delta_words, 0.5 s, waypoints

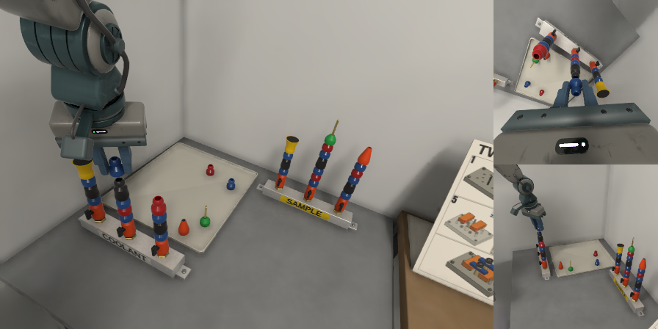R -181 295 350, -6 97 25, -96 0 -26, 24. Base. Camera 1335, 8 60 80, 99 -14 0

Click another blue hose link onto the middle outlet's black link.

R left 1 down 13 away 1 close 24 B500500500
